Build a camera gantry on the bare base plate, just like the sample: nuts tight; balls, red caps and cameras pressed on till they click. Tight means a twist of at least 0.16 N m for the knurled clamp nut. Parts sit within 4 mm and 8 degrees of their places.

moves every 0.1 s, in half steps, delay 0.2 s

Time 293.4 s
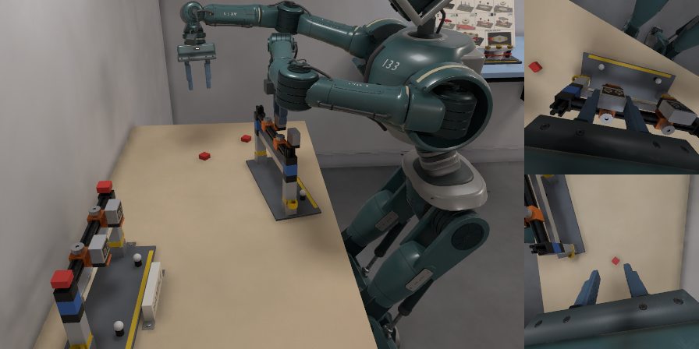C530 R450625587506596474402500478044e519580623 L510638560500600499527499404047e515585486

R502610514500566500500
R502620514500572500500
R500622513500570500500
R502616511500562500500e509534514
R500596507499546502500e502526504 L500492497
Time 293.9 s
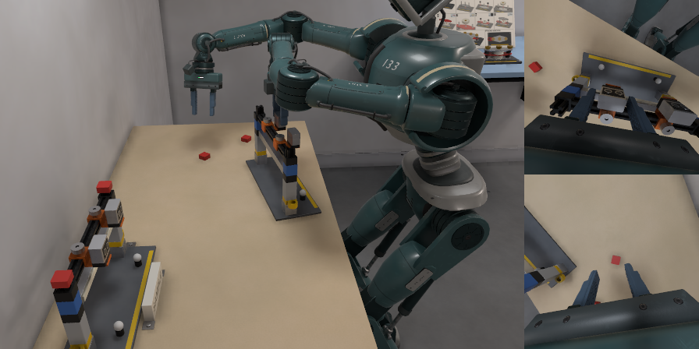C530 R450652590493597475405501532046e524590632 L510638560500600499527499404056e515585486

R499574502499530502500 L500480497
R497546498500516500500 L501462496
R497524498 L497448490
R498510499 L489448467
L480458443
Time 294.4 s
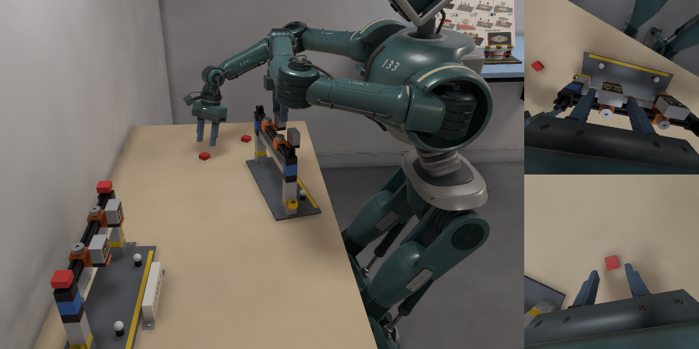C530 R450672591485596478420501560046e523596631 L509632559500600499527499404056e515582485

L470474413
L463488393
L459498380
L457500376
L456500375497500500500
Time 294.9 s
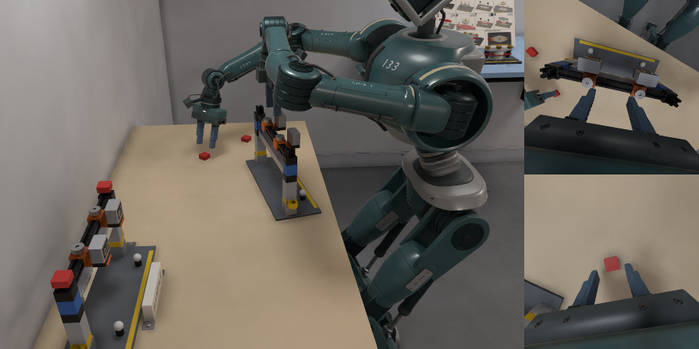C530 R450673590485596478420501560046e523596631 L502624538500600500527500404056e514580462

L456500375
L457504376
L459512380
L462532387
L463552395
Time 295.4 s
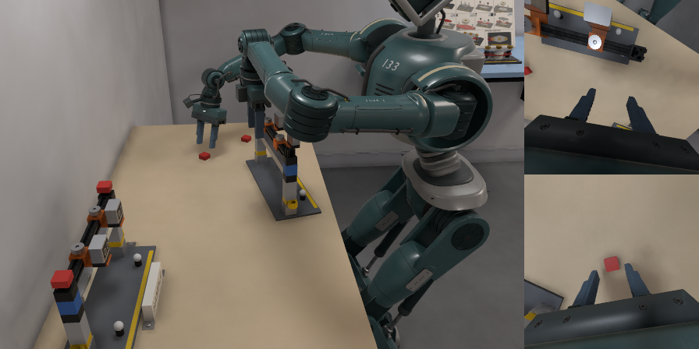C530 R450673590485596478420501560046e523596631 L491624505500600499527499404056e521583435

L464572404
L468584409
L472584417
L476574428
L481552449
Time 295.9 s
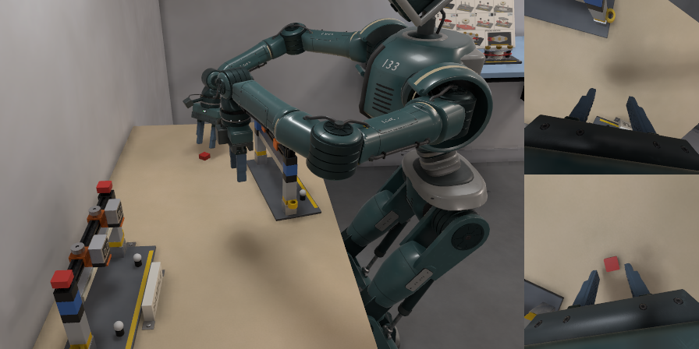C530 R450673590485596478420501560046e523596631 L482642478500600499527499404056e529593420

L488534466
L495516484
hold
hold
hold
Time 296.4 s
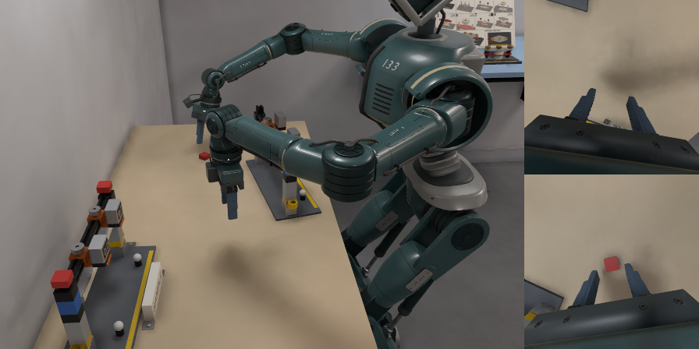C530 R450673591485596478420501560046e523596631 L478652468500600499527499404056e532597417

L500500500
R500504497
R498510496500498500500
R496518495
R495526494500498500500
R495530494
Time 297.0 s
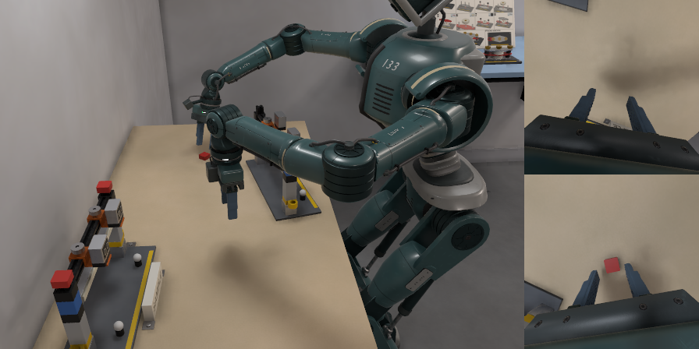C530 R450675590485596478420501560046e523597630 L478652468500600499527499404056e532597417

R495530494
R496524495
R498516496
R498508499
hold
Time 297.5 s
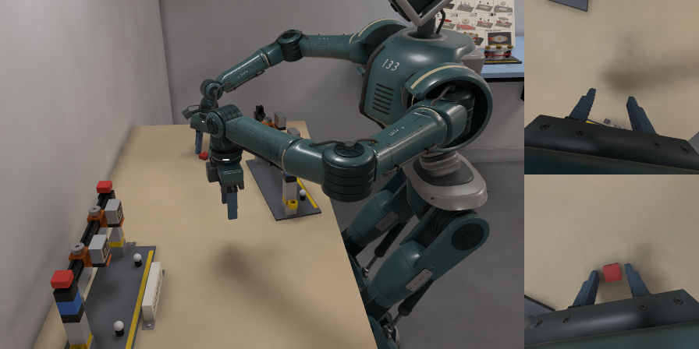C530 R449682588486597478419501559046e521601627 L478652468500600499527499404056e532597417

hold
R500500500500500500460
R500500500500500500460
R500500500500500500460
hold
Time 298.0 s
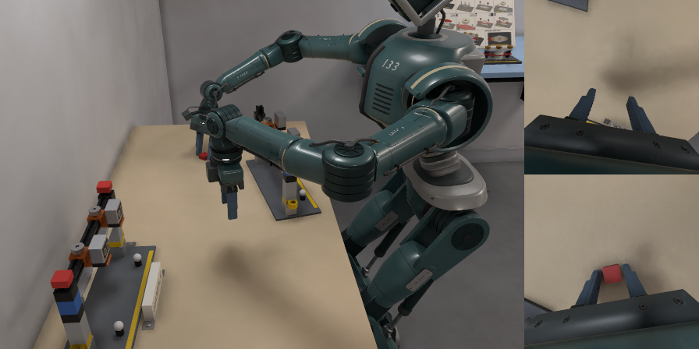C530 R449683588485596478419501559031e521601627 L478652468500600499527499404056e532597417

hold
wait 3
R500490500
R501480498
R508464489500496500500
R517450473500492500500
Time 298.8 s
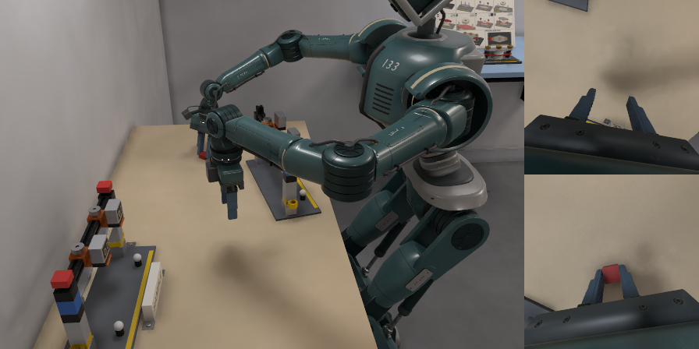C530 R449681588485596478419501559027e521600628 L478652468500600499527499404056e532597417

R533440452500486500500
R547434433500480500500
R556432417500476500500
R562432409500472500500e498460496
R565434406500472497500
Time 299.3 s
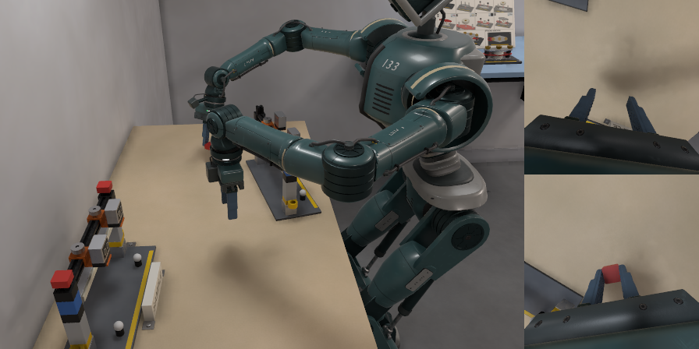C530 R459664574488596476411500546027e523592631 L478652468500600499527499404056e532597417

R565434406500472497500
R565432406498472499500
R566432407500472500500
R566432407500472500500
R566434407500472500500e478460452
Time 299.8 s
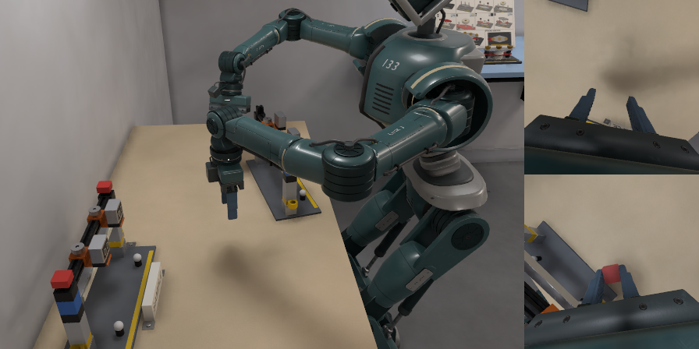C530 R476646549495596474402500522027e520582625 L478652468500600499527499404056e532597417

R566436407500472497500e479458447
R568438408500472497500
R577448413500472500500
R585458416499470502500
R587472423498472499500
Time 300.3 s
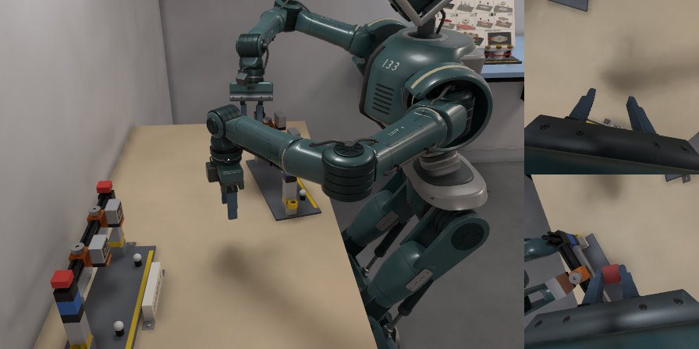C530 R495629524502597474400501496027e514572611 L478652468500600499527499404056e532597417

R584486430498474499500
R569502447500478500500
R548512466500486500500
R526516482498492499500
R508516493
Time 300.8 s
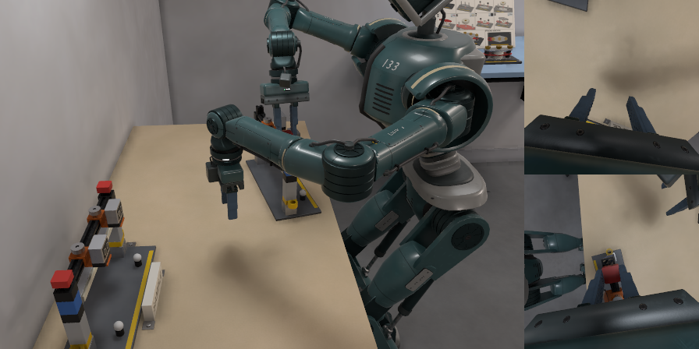C530 R514626509507597475403500475027e512569599 L478652468500600499527499404056e532597417

R501510498
R500504500
hold
hold
hold
R499502502
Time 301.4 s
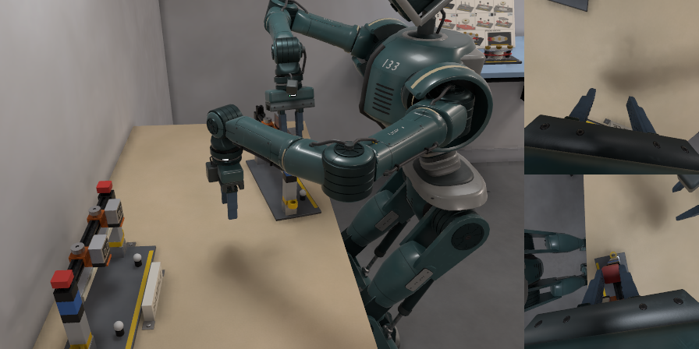C530 R516629508508596475404501473027e511570597 L478652468500600499527499404056e532597417

R497506500
R497510500
R498512503501502498500
R498512503
R499510502
R500508500e501496498
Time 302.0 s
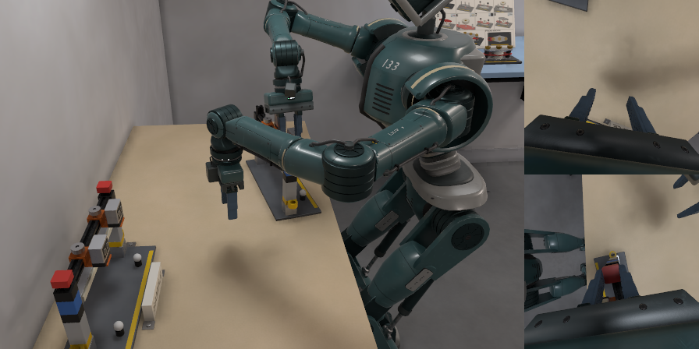C530 R516631508508596475404501474027e510572597 L478652468500600499527499404056e532597417

R500508500
R501508498
R500510500
R500508500
R500504500
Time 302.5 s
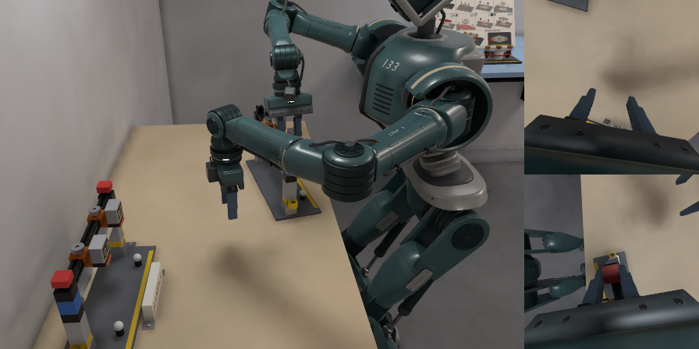C530 R516634508508596475404501474027e510572596 L478652468500600499527499404056e532597417

hold
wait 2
R503502500499500502500
R503506500
R501508498
R501512498
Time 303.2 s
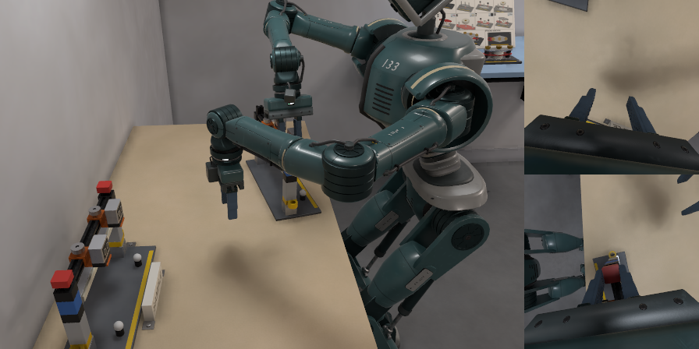C530 R516634508507596475404501474027e510572597 L478652468500600499527499404056e532597417

R501516498
R501520498
R498500499500500500500
R500500500
R500500497500500500500
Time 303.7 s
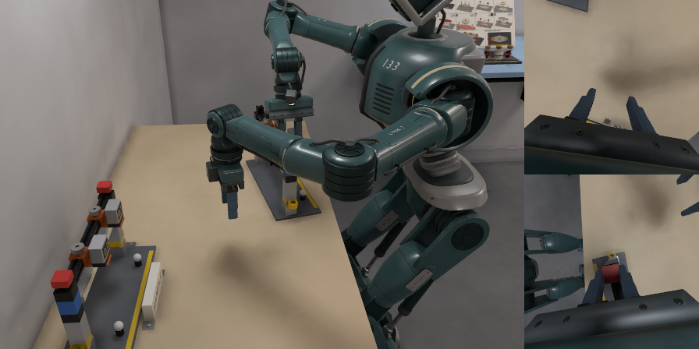C530 R516635508507596474404500474027e510572597 L478652468500600499527499404056e532597417

hold
hold
hold
R500500500500500500515
hold
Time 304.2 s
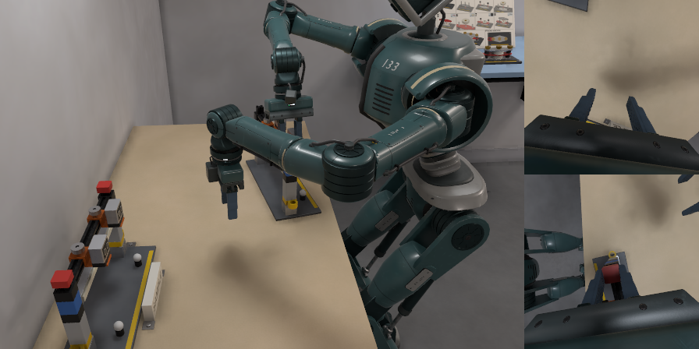C530 R516635508507597475404501474027e510572596 L478652468500600499527499404056e532597417

hold
hold
hold
R500494503
R500486507
R493476522500502500500
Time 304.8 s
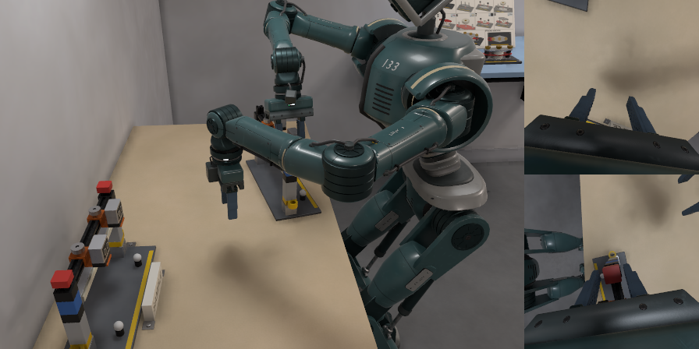C530 R516635508507597475404501474042e510572596 L478652468500600499527499404056e532597417

R487468545502508501504
R477464575504514501500
R471468600507518500500
R464474615509522502500
R463480624509524502500e553494596
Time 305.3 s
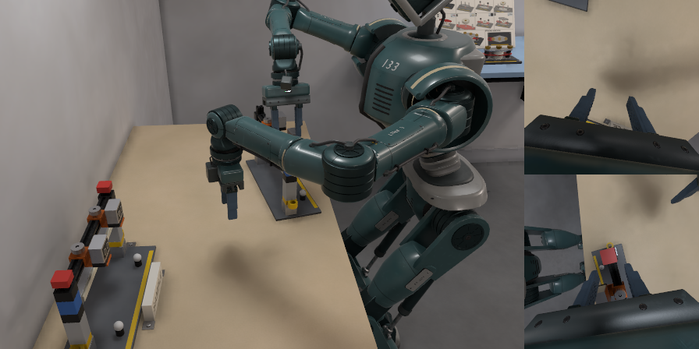C530 R512627520505597476402500481046e515569611 L478652468500600499527499404056e532597417

R462486629510526500500e558500593
R462490629510526500500e560510584
R462496629508526499500e562518578
R461500630510526497500e558520566
R461504630511526498500e556520556
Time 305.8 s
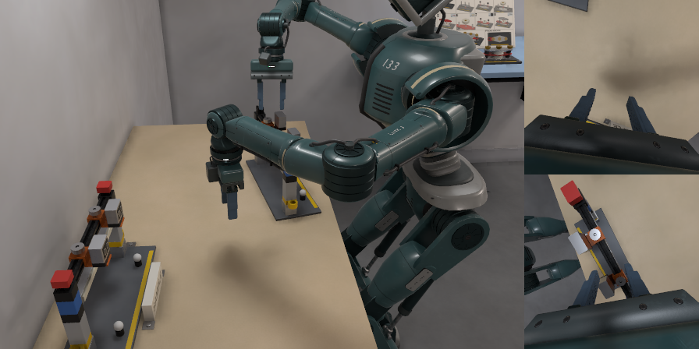C530 R502623554500599483400500504046e531571635 L478652468500600499527499404056e532597417

R463510627510524500500e553526549
R466528619508522499500e546528539
R467550608510522497500e536532532
R470572597508520499500e529532524
R475590588507518498500
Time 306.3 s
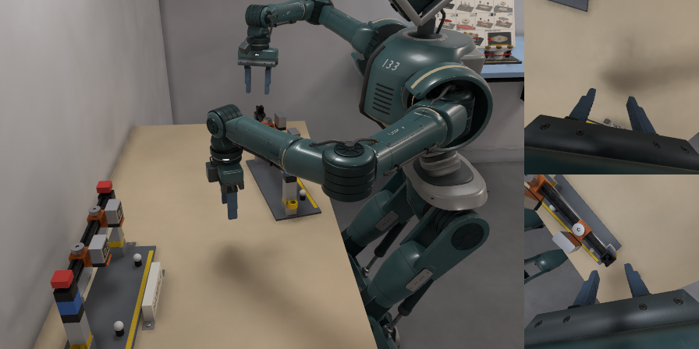C530 R493625584498599490403501524046e543577646 L478652468500600499527499404056e532597417

R477602582507516498500
R476604579506516499500
R478602576506514499500
R482600571506514499500
R484590555504512498500
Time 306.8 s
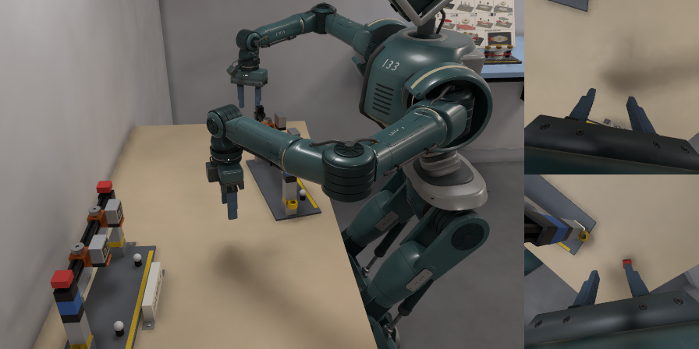C530 R485652610500600496409501541046e549587651 L478652468500600499527499404056e532597417

R489576539503508500500e488512493
R493554522
R496532509
R499516502
hold
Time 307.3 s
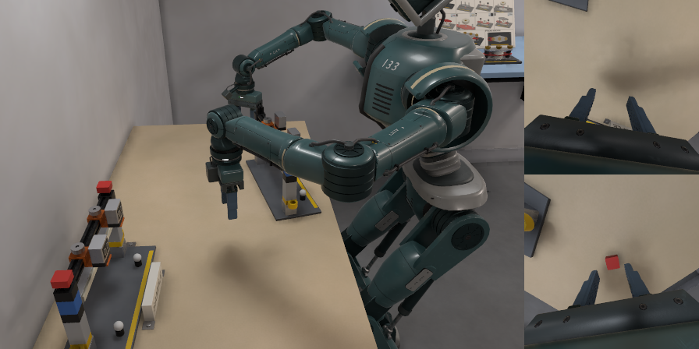C530 R482672621501600499412501548046e546591650 L478652468500600499527499404056e532597417

hold
hold
hold
R501506498500502500500
R501516498
R502526501500502500500
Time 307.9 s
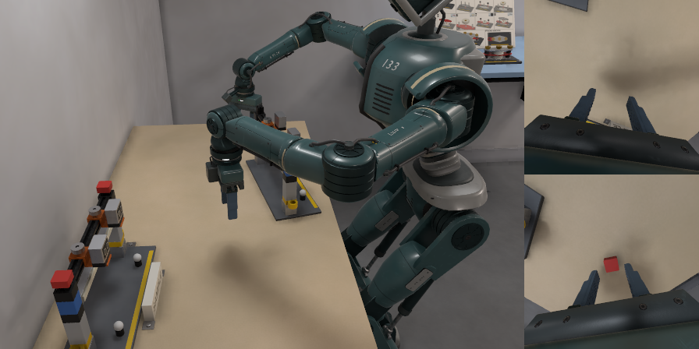C530 R482673621500600499412501548046e546591650 L478652468500600499527499404056e532597417

R502530501502504501500
R500530500
R501528498
R500520500
R500512500
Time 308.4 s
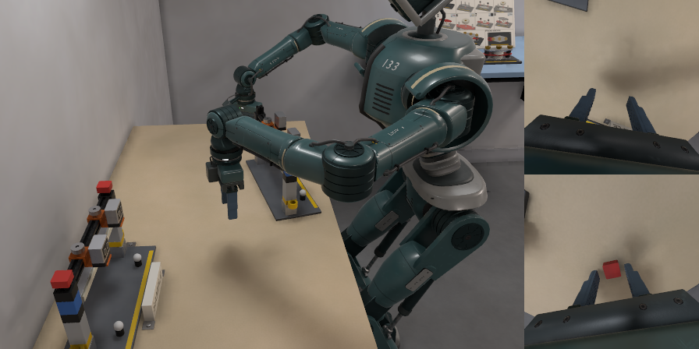C530 R483681621500600499414500550046e544594649 L478652468500600499527499404056e532597417

R500506500
hold
R500500500
R500500500500500500460
R500500500500500500460
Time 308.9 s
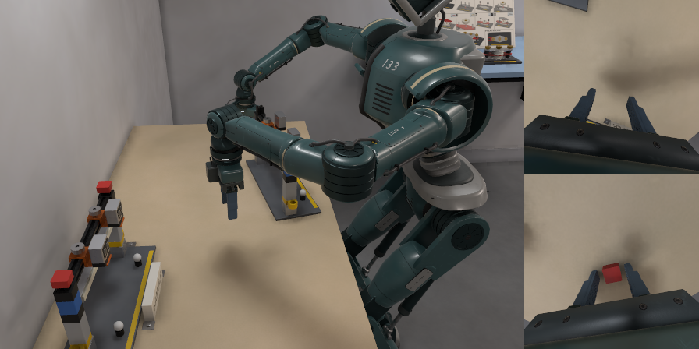C530 R483683621500600499414500550046e544594649 L478652468500600499527499404056e532597417

R500500500500500500460
hold
hold
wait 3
R500490500
R500478500
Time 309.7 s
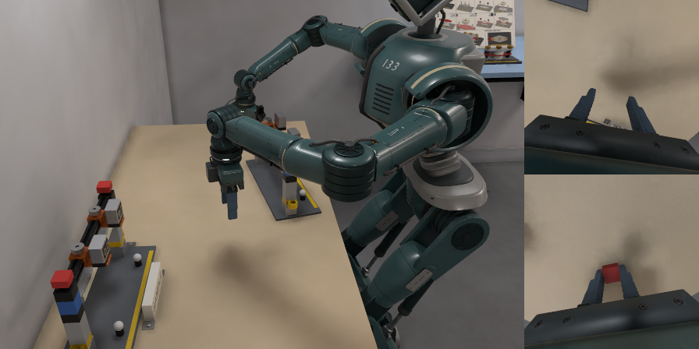C530 R483683621500600499414500550027e544594649 L478652468500600499527499404056e532597417

R501458496500496500500
R502436487500494500500
R507414478500490500500
R510398470500484497500
R510386463500480497500e510466503
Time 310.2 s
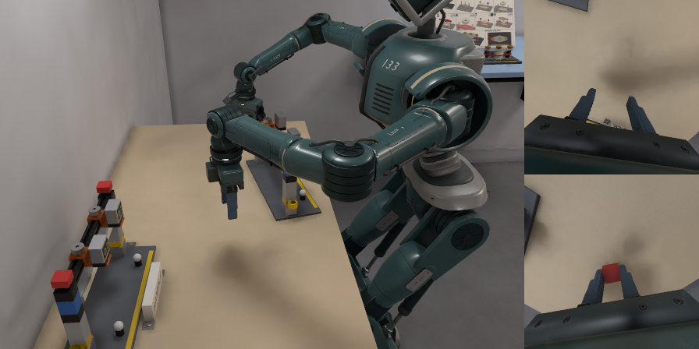C530 R483672619499600499412500548027e548591651 L478652468500600499527499404056e532597417

R512382457501478498500e501466498
R516390445501472498500e498466496
R519404434498464499500
R523420418498456499500
R529432404500450497500
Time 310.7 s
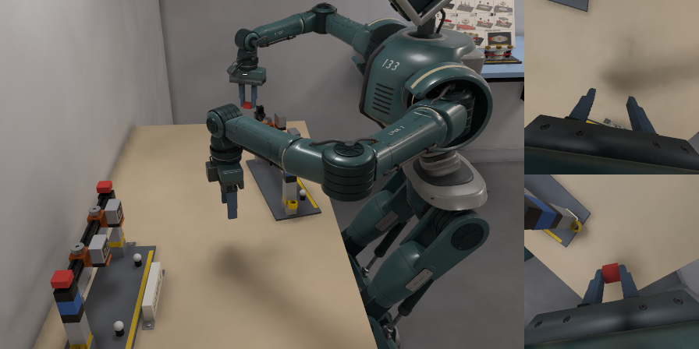C530 R487642607500600500404500527027e548582650 L478652468500600499527499404056e532597417

R532448399501448498500
R529462404500450500500
R522482427498460499500e469476472
R515498449498474499500
R507510473498488499500
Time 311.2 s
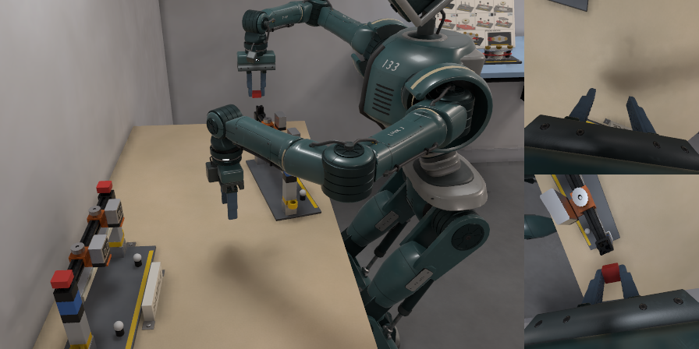C530 R494627583500600500402500481027e538575642 L478652468500600499527499404056e532597417

R502514491
R500510500
hold
R500500500500498500500
hold
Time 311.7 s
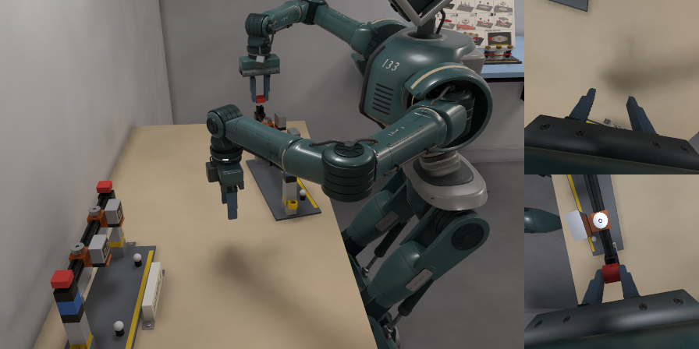C530 R496629578501600499404501473027e536575641 L478652468500600499527499404056e532597417

hold
R500502500
R500504500
R500508500
R500510500
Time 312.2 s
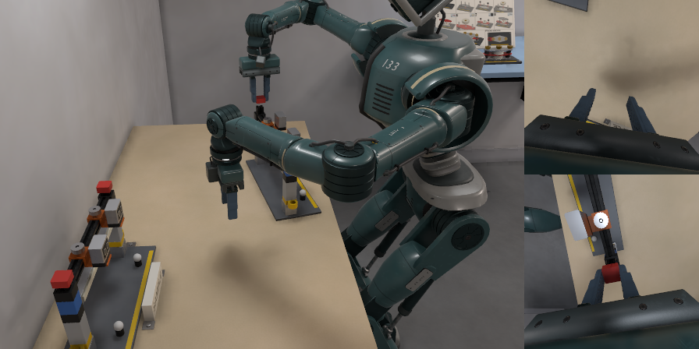C530 R496629578501600499404501472027e536575641 L478652468500600499527499404056e532597417

R499510502
R499510502
R500510500499500502500
R500510500
R500508500
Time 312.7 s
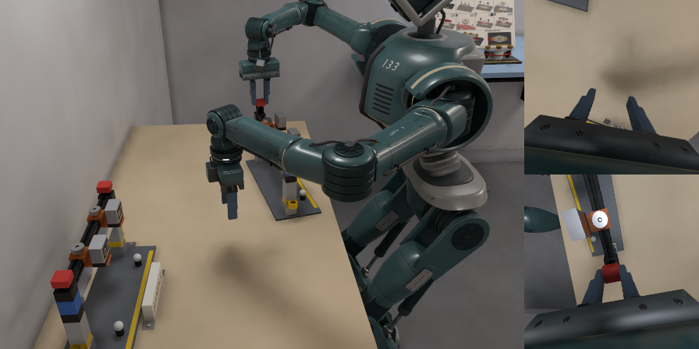C530 R496632578501600499404501472027e536576641 L478652468500600499527499404056e532597417

R500508500
R500510500
R500510500
R500508500
hold
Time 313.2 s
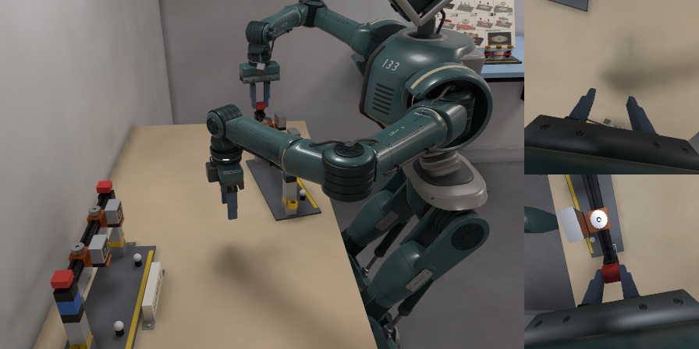C530 R496634578501600499404500472027e536577642 L478652468500600499527499404056e532597417

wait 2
R500502500
R502502501502498501500
R502504501
R502508501
R500512500
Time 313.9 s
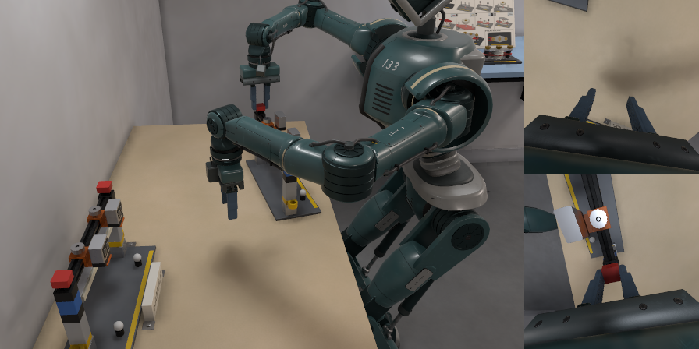C530 R496635578500600499404500472027e536577642 L478652468500600499527499404056e532597417

R500516500
R500520500
R502524501
R500500500
hold
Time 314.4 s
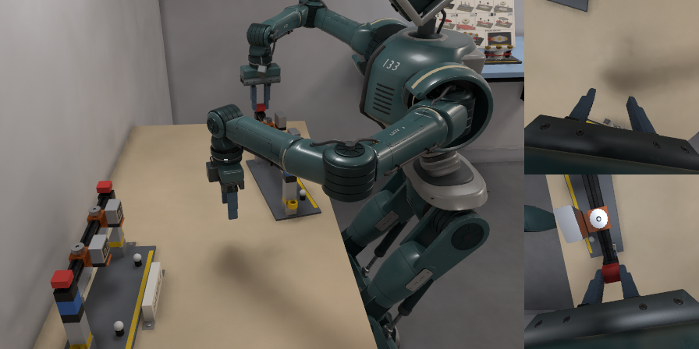C530 R496636578499600500404499472027e536578642 L478652468500600499527499404056e532597417

hold
hold
hold
hold
R502500501500500500515
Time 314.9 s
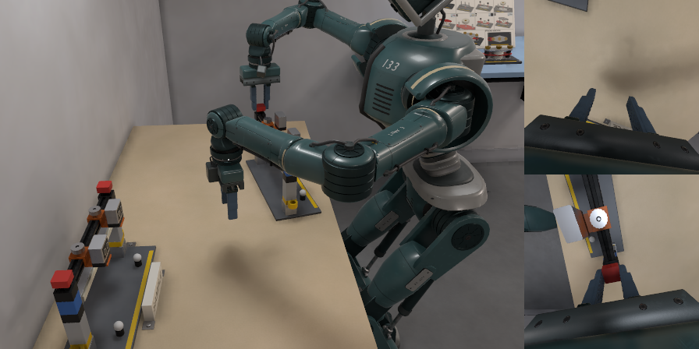C530 R496635578500600500404500472027e536578642 L478652468500600499527499404056e532597417

hold
hold
hold
R500496500
R500486500
R500468500
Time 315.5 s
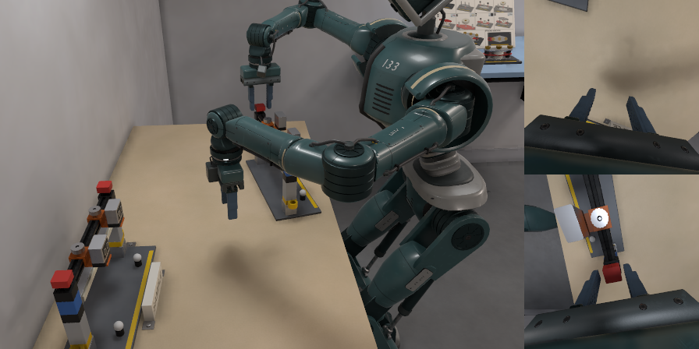C530 R496635578500600500404500472042e536578642 L478652468500600499527499404056e532597417

R500442500
R498422499
R498412499
R500418500e501464488
R500438500501500498500
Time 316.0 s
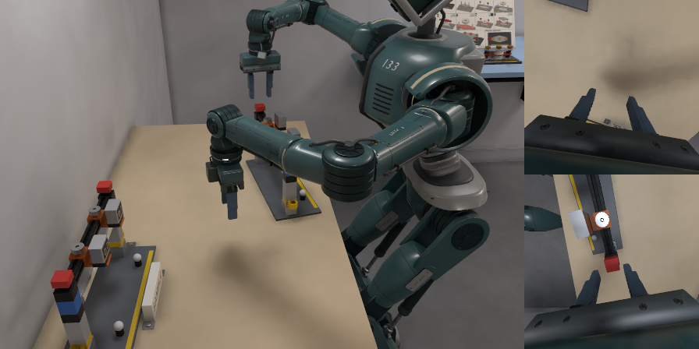C530 R496622578500600500404500472042e537572641 L478652468500600499527499404056e532597417

R500464500
R500486500
hold
hold
hold
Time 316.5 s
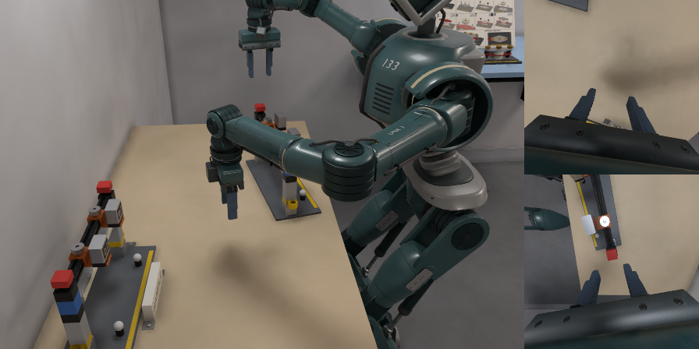C530 R496610578501600500404501472042e537568639 L478652468500600499527499404056e532597417

hold
hold
hold
hold
hold
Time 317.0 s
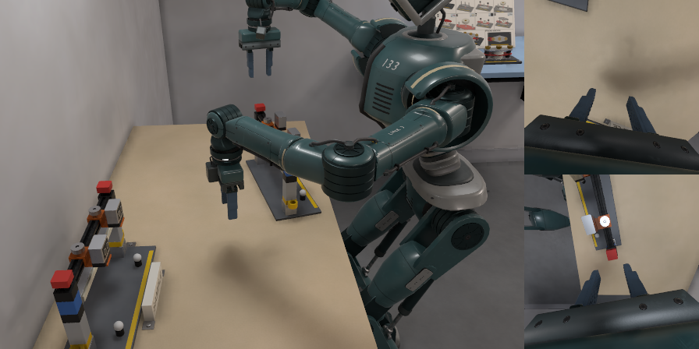C530 R496610578500600500404501472042e537568639 L478652468500600499527499404056e532597417

hold
hold
hold
hold
hold
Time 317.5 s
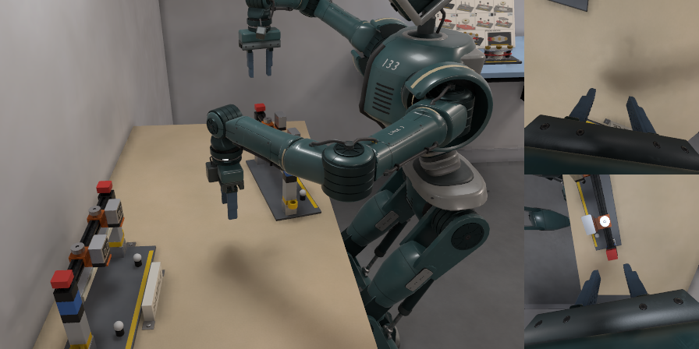C530 R496610578501600500404501472042e537568639 L478652468500600499527499404056e532597417

done
